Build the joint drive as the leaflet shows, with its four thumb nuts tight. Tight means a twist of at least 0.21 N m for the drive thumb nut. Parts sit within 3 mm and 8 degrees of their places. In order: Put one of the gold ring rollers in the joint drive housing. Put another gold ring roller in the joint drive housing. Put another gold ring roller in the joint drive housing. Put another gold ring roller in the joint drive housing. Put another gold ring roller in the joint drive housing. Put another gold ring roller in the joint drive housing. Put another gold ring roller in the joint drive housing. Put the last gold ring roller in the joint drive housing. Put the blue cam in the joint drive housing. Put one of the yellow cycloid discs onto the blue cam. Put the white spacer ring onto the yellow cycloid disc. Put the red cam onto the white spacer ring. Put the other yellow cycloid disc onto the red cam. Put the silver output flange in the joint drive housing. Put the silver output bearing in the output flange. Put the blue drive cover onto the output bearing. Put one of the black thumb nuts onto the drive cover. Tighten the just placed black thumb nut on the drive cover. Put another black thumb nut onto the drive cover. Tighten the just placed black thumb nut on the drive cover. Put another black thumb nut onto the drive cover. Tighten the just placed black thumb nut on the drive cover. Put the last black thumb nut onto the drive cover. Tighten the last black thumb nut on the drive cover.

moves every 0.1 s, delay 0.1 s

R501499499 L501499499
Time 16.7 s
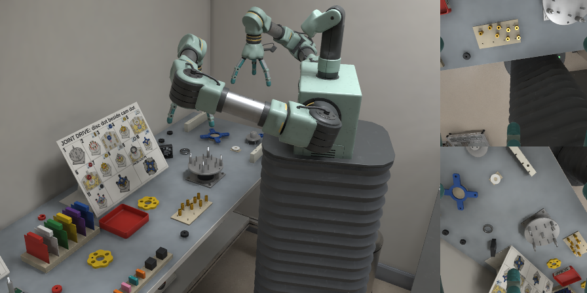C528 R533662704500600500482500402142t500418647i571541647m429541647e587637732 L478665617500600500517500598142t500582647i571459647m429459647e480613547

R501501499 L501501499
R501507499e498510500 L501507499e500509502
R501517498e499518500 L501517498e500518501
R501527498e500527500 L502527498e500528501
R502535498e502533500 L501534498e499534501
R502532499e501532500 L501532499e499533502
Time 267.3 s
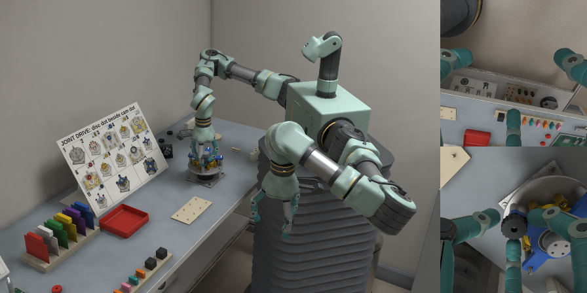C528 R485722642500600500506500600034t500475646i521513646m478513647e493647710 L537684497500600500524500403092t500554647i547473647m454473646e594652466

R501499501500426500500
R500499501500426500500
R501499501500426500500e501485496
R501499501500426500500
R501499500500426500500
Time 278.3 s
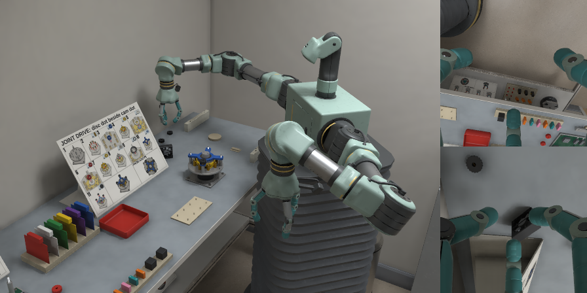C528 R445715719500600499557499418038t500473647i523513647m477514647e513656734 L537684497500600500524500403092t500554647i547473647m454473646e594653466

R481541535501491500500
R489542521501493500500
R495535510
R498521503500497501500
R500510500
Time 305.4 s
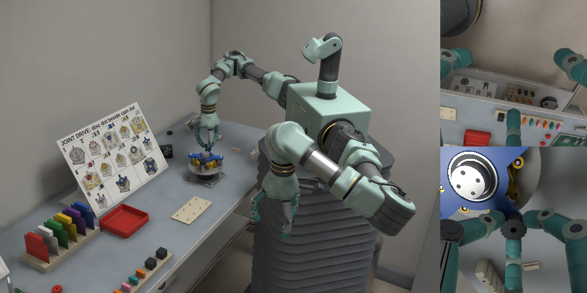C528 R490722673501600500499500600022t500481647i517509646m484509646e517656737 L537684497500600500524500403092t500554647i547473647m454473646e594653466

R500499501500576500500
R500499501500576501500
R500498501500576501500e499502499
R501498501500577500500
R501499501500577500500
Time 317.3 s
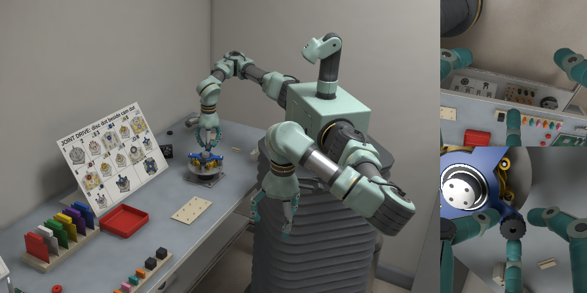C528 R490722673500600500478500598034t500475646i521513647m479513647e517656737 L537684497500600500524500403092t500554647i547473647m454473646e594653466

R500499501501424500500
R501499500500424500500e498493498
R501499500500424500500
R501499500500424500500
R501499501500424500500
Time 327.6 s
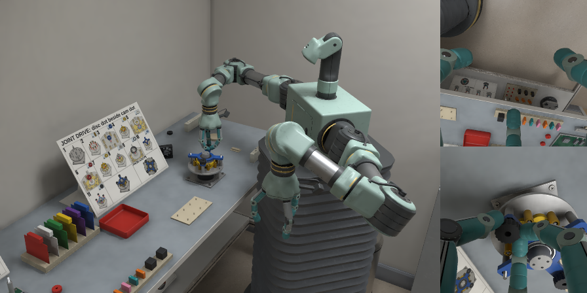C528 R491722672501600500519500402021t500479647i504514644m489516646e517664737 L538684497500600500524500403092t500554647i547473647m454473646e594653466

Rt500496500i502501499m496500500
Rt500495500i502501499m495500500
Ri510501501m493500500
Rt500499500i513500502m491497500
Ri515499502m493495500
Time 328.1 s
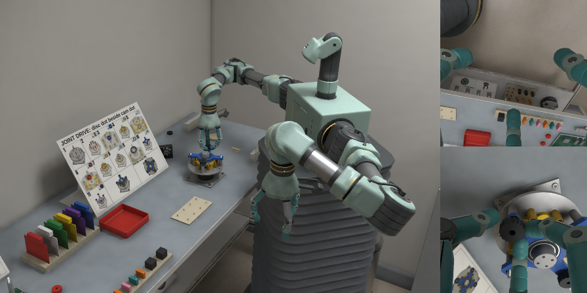C528 R491722673501600500517500402030t500474647i510517644m484518646e517664737 L537684497500600500524500403092t500554647i547473647m454473646e594653466

Ri508497501m496496500
Ri503497501m499498500
hold
R501498500
R501494500
R501489501499500501500
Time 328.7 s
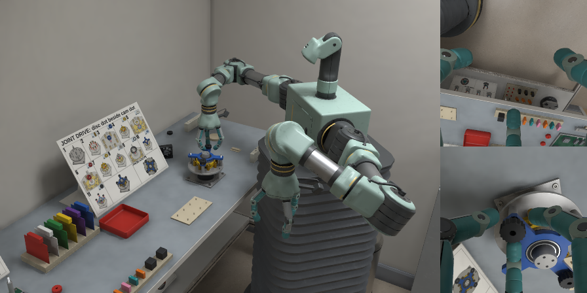C528 R491722673501600500517500402036t500475647i523513647m477514646e517664738 L537684497500600500524500403092t500554647i547473647m454473646e594653466

R501485501
R500483503
R494482513500499501500
R486482526t500499500
R476485541500497500500
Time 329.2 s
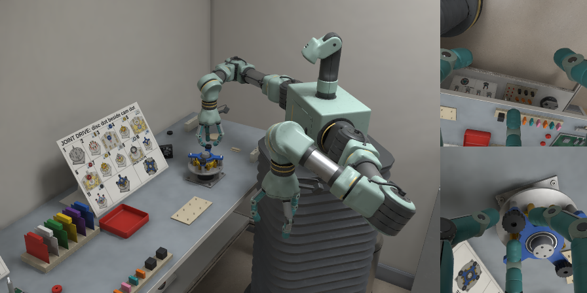C528 R490717674500600500518500402036t500475647i523513647m477514646e518663738 L537684497500600500524500403092t500554647i547473647m454473646e594653466

R470491553500497500500
R466496560500496500500
R465499563501496500500
R464499564501496500500
R464499564501496501500
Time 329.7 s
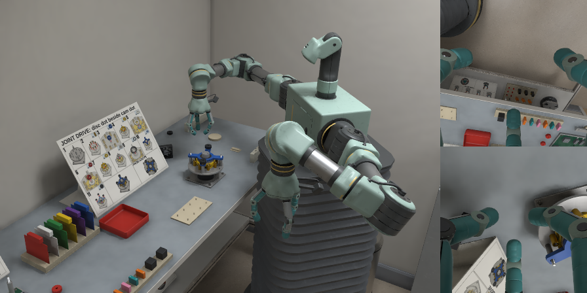C528 R477714696500600499522499403037t500474647i523513647m477514646e529662744 L537684497500600500524500403092t500554647i547473647m454473646e594653466

R464498563501496501500
R464498563501496501500i501500500m499500500
R465498563501496501500
R464499563501496501500
R464499563501496501500
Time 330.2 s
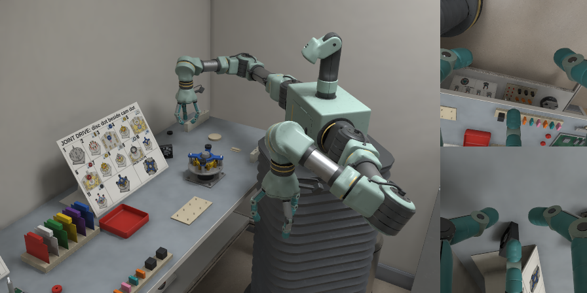C528 R464714719500600499527499404037t500474647i523513647m477514646e530662745 L537684497500600500524500403092t500554647i547473647m454473646e594653466

R464500562501496501500t500499500i500501500
R465507559501495500500e470497482 Le499500500
R468518555501495501500e467499479
R475532543501495501500
R482541530501496501500
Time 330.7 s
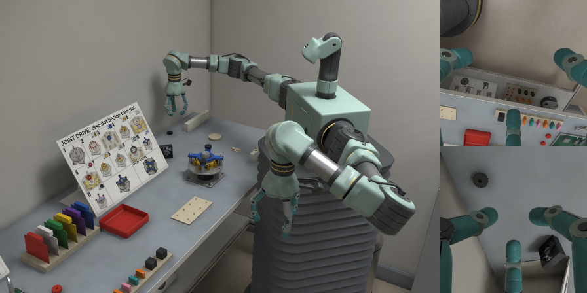C528 R450716743500600499533499405038t500473647i523514647m476514646e521661740 L537684497500600500524500403092t500554647i547473647m454473646e594653466

R490540516
R495531507501498501500
R499518502
hold
hold
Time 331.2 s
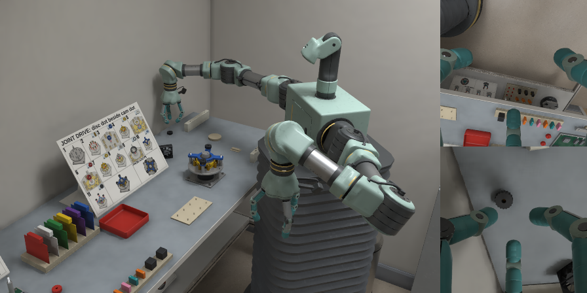C528 R446730752500600500536500407038t500473647i523514647m476514646e514666735 L537684497500600500524500403092t500554647i547473647m454473646e594653466

hold
hold
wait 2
R502498499
hold
hold
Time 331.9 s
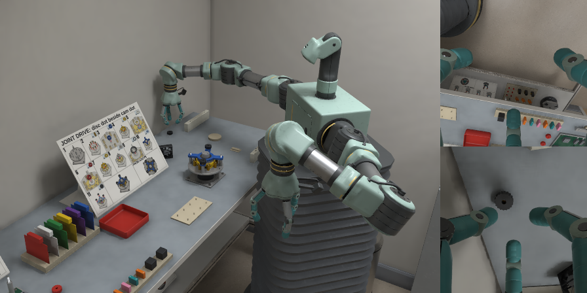C528 R446731751499600500537500407038t500473647i523514647m476514646e515666736 L537684497500600500524500403092t500554647i547473647m454473646e594653466

hold
R500502500500501500500
R499507502501503500500
R497517504501506501500
R495525506502509502500
R495532506502508502500
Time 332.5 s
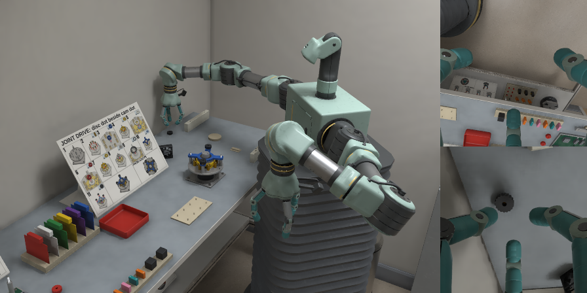C528 R445733752499600500534501406038t500473647i523514647m476514646e514667735 L537684497500600500524500403092t500554647i547473647m454473646e594653466

R497534505501506501500
R498529503
R500521501
R501511500
hold
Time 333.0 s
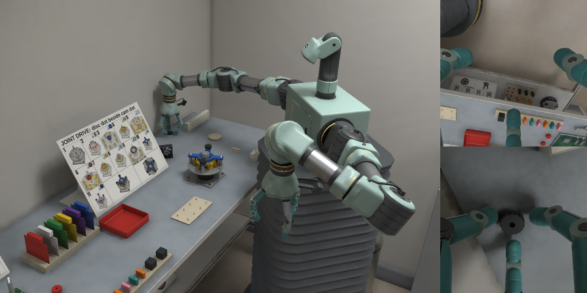C528 R443746754498600502527502404038t500473647i523514647m476514646e510673731 L537684497500600500524500403092t500554647i547473647m454473646e594653466

hold
hold
Rt500504500i496497500m503498500
Rt500505500m504498500
Rt500505500i496497500
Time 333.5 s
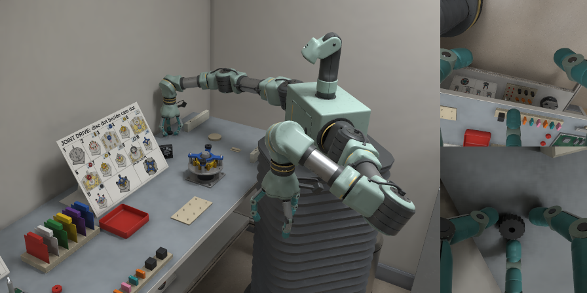C528 R443747754498600502527502404035t500475647i522513647m478513646e510674731 L537684497500600500524500403092t500554647i547473647m454473646e594653466

Rt500505500i495497500m504498500
Rt500505500i495497500m504498500
Rt500505500i495497500m504498500
Rt500501500i498499500m501499500
Rt500504498i495497497m505497498
Rt500506497i492496495m507496496
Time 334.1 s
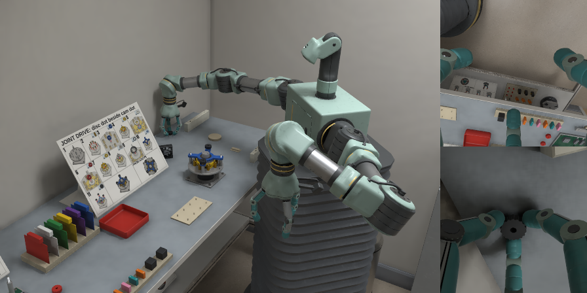C528 R443747754498600502527502404025t500480647i517510648m481511647e510674731 L537684497500600500524500403092t500554647i547473647m454473646e594653466

Ri493496496
hold
hold
R501494499501500501500
R501488499
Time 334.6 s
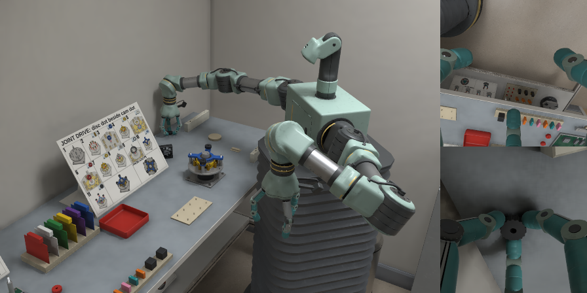C528 R443747754498600502527502404023t500481647i516509646m482511646e510673731 L537684497500600500524500403092t500554647i547473647m454473646e594653466

R502478498
R503470497
R505465495499500499500
R507464493498501498500
R508470493
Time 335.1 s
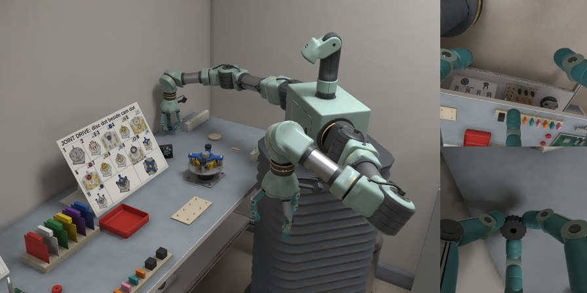C528 R444738753498600502527503404023t500481647i516509646m482511646e513668734 L537684497500600500524500403092t500554647i547473647m454473646e594653466

R507477494
R505486497499500499500
hold
hold
R501498499
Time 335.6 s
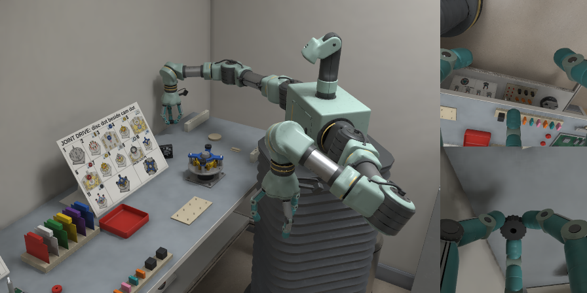C528 R446731751499600501526501403023t500481647i516509646m482511646e515666736 L537684497500600500524500403092t500554647i547473647m454473646e594653466

hold
hold
R501492499
R501484499
R502469498
R503458495500499500500
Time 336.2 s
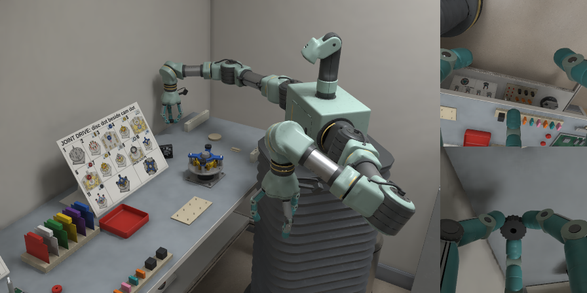C528 R445729751500600500526500404023t500481647i516509646m482511646e515665736 L537684497500600500524500403092t500554647i547473647m454473646e594653466

R506455485500497500500
R509461476500492500500
R510473474500477499500
R509484476500462499500
R508492478500450499500
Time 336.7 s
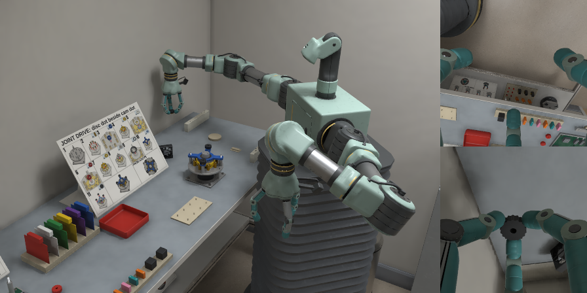C528 R447715745499600500534501406023t500481647i516509646m482511646e518660738 L537684497500600500524500403092t500554647i547473647m454473646e594653466

R508495475500445500500
R510497470500443500500
R512497465500443500500
R513498462500443500500
R513498461500443500500
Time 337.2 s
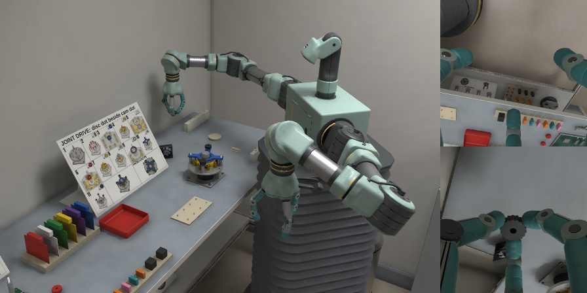C528 R451713734500600501591500460023t500481647i516509646m482511646e521659740 L537684497500600500524500403092t500554647i547473647m454473646e594653466

R513499460500442500500m505496498
R513499460500442499500
R514499460500442499500
R514498460499443499500
R514498460499443500500
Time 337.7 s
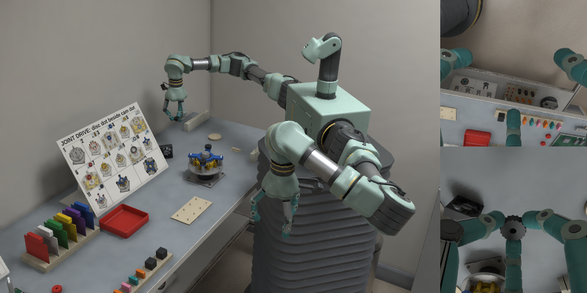C528 R455713718500600501593500537023t500481647i516509646m482510646e522659740 L537684497500600500524500403092t500554647i547473647m454473646e594653466

R513498460499443500500
R513499460500442500500e492493494
R513499460500442500500
R514499461500442500500
R514498461500443500500
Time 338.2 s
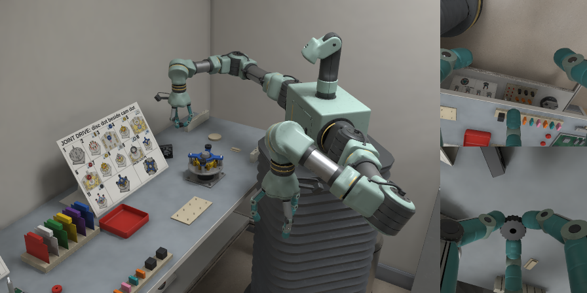C528 R460713703500600500545500589023t500481647i516509646m482510646e520657739 L537684497500600500524500403092t500554647i547473647m454473646e594653466

R514499461500443500500
R513498460500443500500
R513499460500442500500
R513498460500442499500
R514499461500442500500
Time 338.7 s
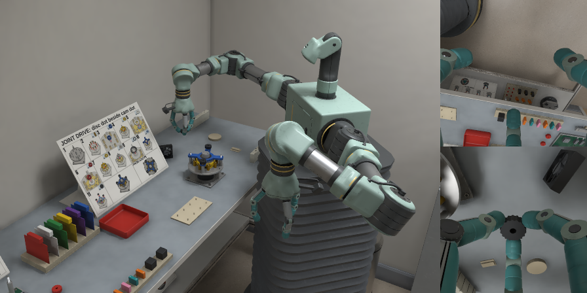C528 R464713687500600500468499595023t500481647i516509646m482510646e515655736 L537684497500600500524500403092t500554647i547473647m454473646e594653466

R514499461500443500500
R514499461500443500500
R513499463500443500500
R511499468500443499500
R509500474500445499500
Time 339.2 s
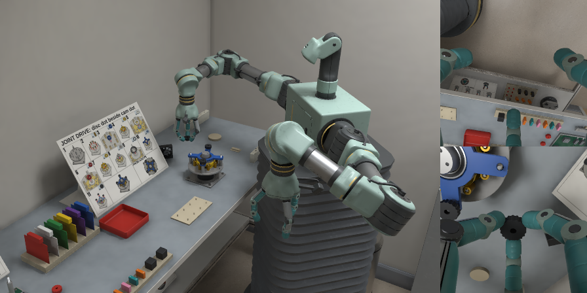C528 R470713670499600501407499536023t500481647i516509646m482510646e507652729 L537684497500600500524500403092t500554647i547473647m454473646e594653466

R508502476500455499500
R508505476499467500500
R508510480499481500500
R506512486
R504510493e494502493
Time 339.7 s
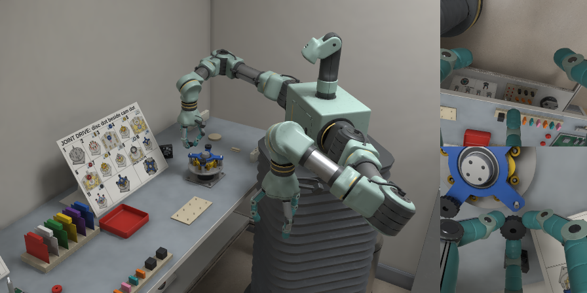C528 R472715661500600500401500486023t500481647i516509646m482510646e503651724 L537684497500600500524500403092t500554647i547473647m454473646e594653466

hold
hold
hold
hold
Rt500506497i495497498m507496497
hold
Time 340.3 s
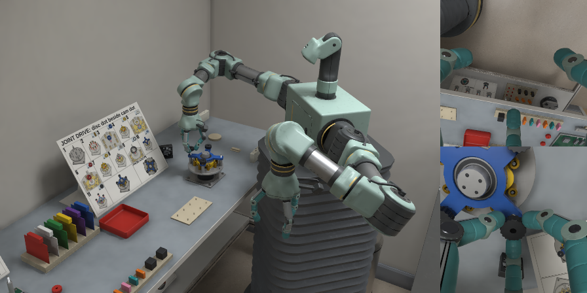C528 R473718659500600500401500484023t500481647i516509646m482510646e502652723 L537684497500600500524500403092t500554647i547473647m454473646e594653466

R500500502
hold
hold
hold
hold
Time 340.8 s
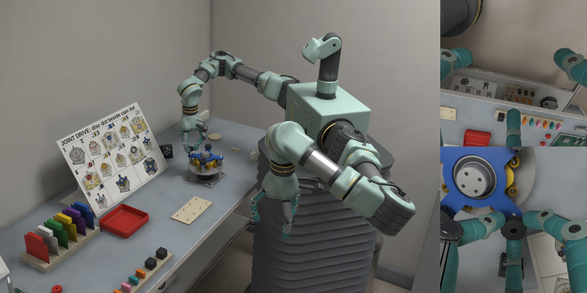C528 R473718660500600500401500484023t500481646i516510647m482511646e502652723 L537684497500600500524500403092t500554647i547473647m454473646e594653466

R501499501
hold
R501501501
R501503501
R501505501
R501505501
R501505501
R501505500
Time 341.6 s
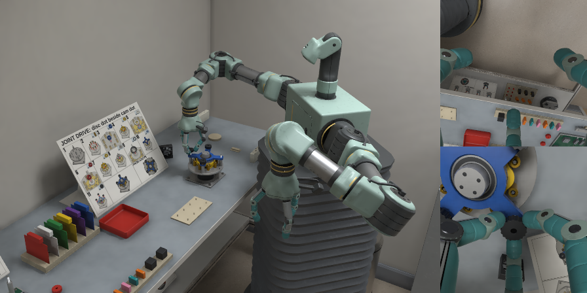C528 R473720660500600500401500484023t500482646i516510647m482511646e502653723 L537684497500600500524500403092t500554647i547473647m454473646e594653466

R501505501
hold
Rt500505498i493496497
hold
hold
R501500501500522500500i492496496
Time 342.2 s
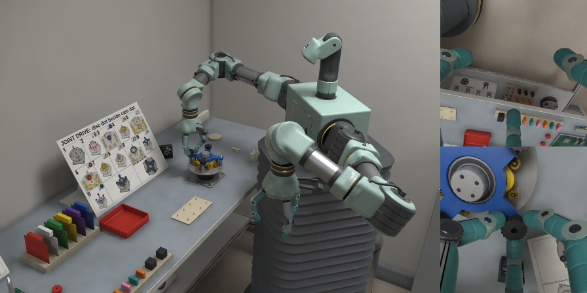C528 R473721660500600500401500484023t500482646i517510647m483511646e502653723 L538684497500600500524500403092t500554647i547473647m454473646e594653466

R501500501500544500500i491496496m507495497
R500500501500563500500t500506498
R501500501500570500500
R501500501500572500500
R501500501500572500500
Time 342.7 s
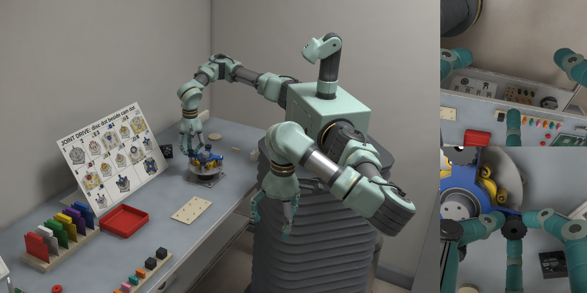C528 R473721659500600500411500546023t500481646i517509647m483511646e502656723 L537684497500600500524500403092t500554647i547473647m454473646e594653466

R501500501500572500500
R501500501500572500500
R501500502500573500500
R501500502500573500500
R501500501499573500500
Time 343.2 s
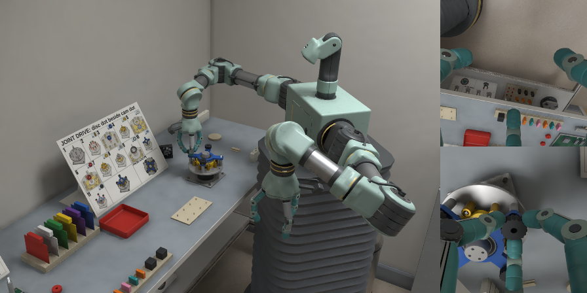C528 R472721660500600500501500600023t500481646i517509647m483511646e502661724 L537684497500600500524500403092t500554647i547473647m454473646e594653466

R501500501500572500500
R502500501500572500500
R502500501500572500500i490497496m505494497
R502500501500573500500
R502500501500573500500
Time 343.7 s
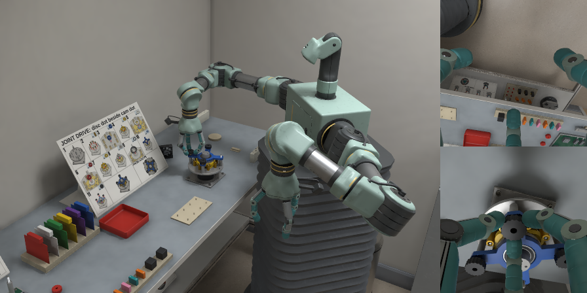C528 R472721660500600500578500562023t500481646i517509646m483510646e502664724 L537684497500600500524500403092t500554647i547473647m454473646e594653466

R502500500500573500500e499509499
R501500500500572500500
R501500500500572500500
R501500500499572500500
R501500500499572500500
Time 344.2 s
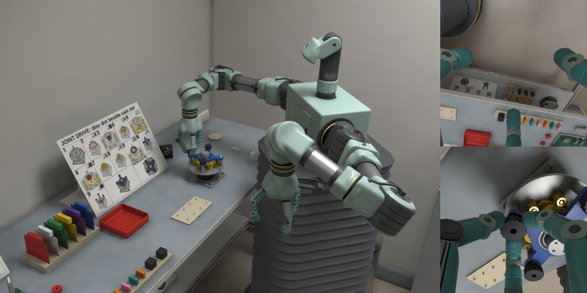C528 R472721660500600500595500468023t500481646i516510646m482510646e502668724 L537684497500600500524500403092t500554647i547473647m454473646e594653466

R501500500499572500500
R501500500500572500500
R500500500500573500500i492497497m507496497
R500500500500573500500
R500500500499573500500
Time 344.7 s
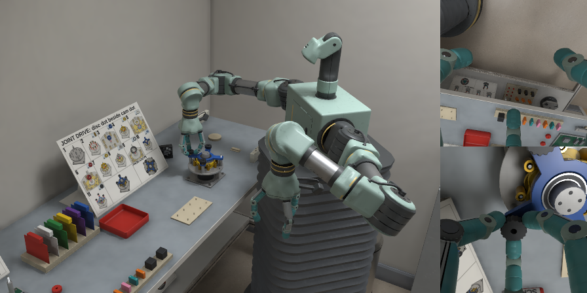C528 R473721660500600500525500403023t500481646i516510646m482510646e502674723 L538684497500600500524500403092t500554647i547473647m454473646e594653466

R500500500499572500500
R500500500500568500500
R500500500500550500500
R500500500500529500500
hold
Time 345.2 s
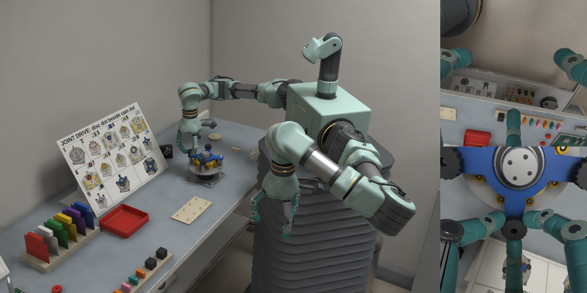C528 R473721660500600500440500420023t500482646i516510647m483511646e501680721 L538684497500600500524500403092t500554647i547473647m454473646e594653466

hold
hold
hold
R500500501500498501500t500503499i496498498m503497499
R500500501500494501500t500501500i499500500m501500500
R500500501500476501500t500498500i501501500m499501500
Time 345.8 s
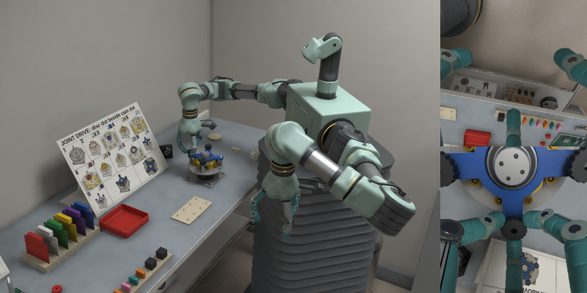C528 R473721660500600500437500423024t500481646i517510647m482511646e502680721 L537684497500600500524500403092t500554647i547473647m454473646e594653466

R500500500500456500500t500497500i502501500m497501500
R500499500500439500500t500496500i503502500m496502500
R500498500500431500500i503501500
R501498501500428500500t500497500i503501500m499501500
R501499501500427500500
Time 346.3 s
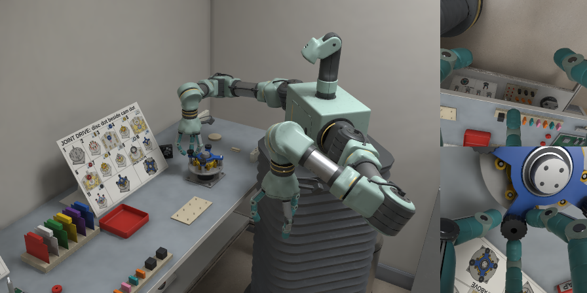C528 R472722660500600500496500400032t500477647i520512647m479513646e502677722 L537684497500600500524500403092t500554647i547473647m454473646e594653466

R501499501500427500500
R500499500500427500500
R501499500500428501500
R501499500500428500500
R501499501500428500500
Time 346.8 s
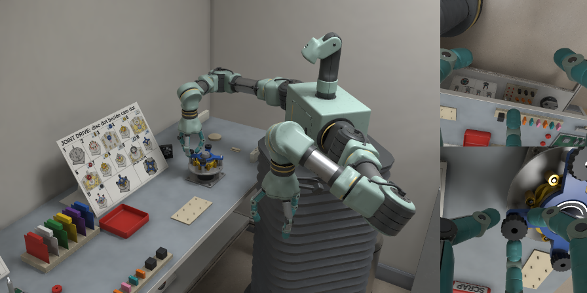C528 R472722660500600500582500443034t500475647i521512647m479513646e501671723 L537684497500600500524500403092t500554647i547473647m454473646e594653466

R501498501500427500500m500499501
R501498501500427500500
R501498501500427501500
R501499500500427501500
R501499500500427501500
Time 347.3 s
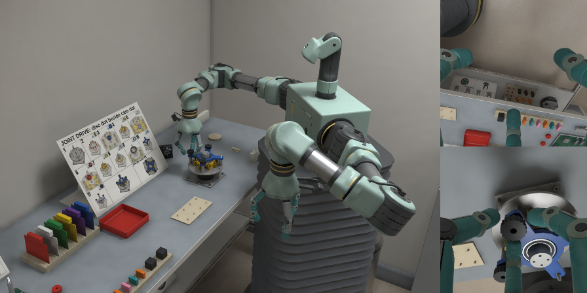C528 R472722660500600500593500538034t500475647i522512647m479512647e502666724 L537684497500600500524500403092t500554647i547473647m454473646e594653466

R501499500500427500500
R501499501501427500500
R501499501501428500500
R501499501500428500500
R501498500500427500500
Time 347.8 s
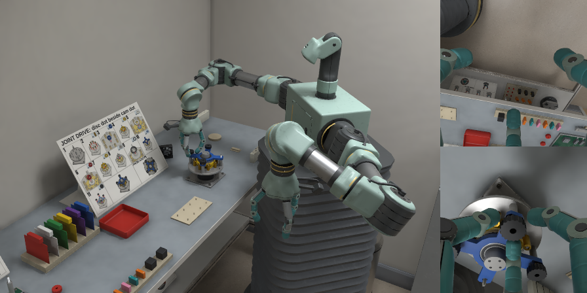C528 R472722660500600501518500598034t500475647i522512647m479512647e502661724 L537684497500600500524500403092t500554647i547473647m454473646e594653466

R501499500500427500500
R501499501500427500500
R501499501500427500500
R501499501500427500500
R500498500500427500500
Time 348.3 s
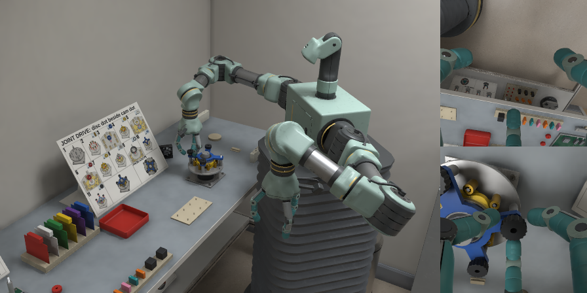C528 R472722660500600500427500568034t500475647i522512647m479512647e502657724 L537684497500600500524500403092t500554647i547473647m454473646e594653466

R501499500500428500500
R501499500500431500500t500504500i496498500m505497500
R501499501500449500500t500505500i495497500
R501499501500469500500t500505500m506497500
Rt500505500i495497499m503498499
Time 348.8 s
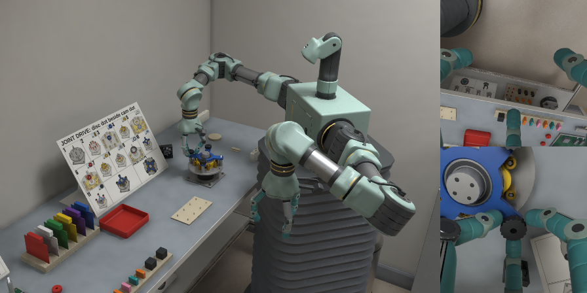C528 R473722660500600500402500482026t500479647i518511647m482510648e502654723 L537684497500600500524500403092t500554647i547473647m454473646e594653466

Rt500502499i497498498m504498498
Rt500505497i493496496m508496496
Rt500508496i489493494m512494494
Rt500509496i488493494m513494494
Ri489493495
hold
hold
R501497500
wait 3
R501497500500522500500
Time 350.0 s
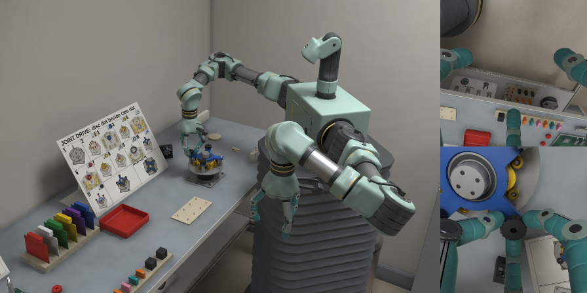C528 R472722660500600500402500479023t500480646i517510646m484509647e502654723 L537684497500600500524500403092t500554647i547473647m454473646e594653466

R501497500500544500500
R501498500500564500500
R501498500500571500500
R501498500500573500500
R501497500500573501500
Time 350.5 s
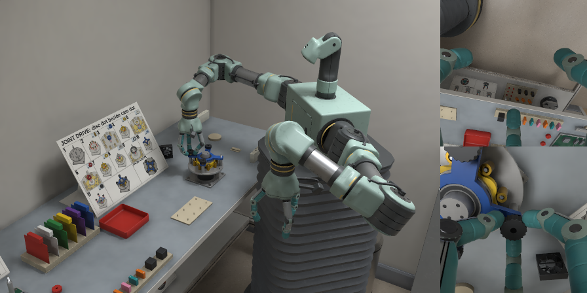C528 R472722660500600500410500543023t500480646i517509646m484509647e502656723 L537684497500600500524500403092t500554647i547473647m454473646e594653466

R501497500500573501500
R501497500500573501500m511493495e499505499
R501498500499573500500
R501497500499573500500
R501497500499573500500
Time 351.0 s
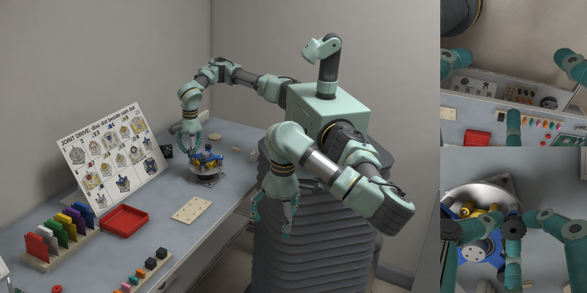C528 R473722660500600500497500600023t500480646i517509647m483509647e502660724 L537684497500600500524500403092t500554647i547473647m454473646e594653466

R501497500500573500500
R501498500500573500500
R501498500500573500500
R501497500500574500500
R501497500500574500500
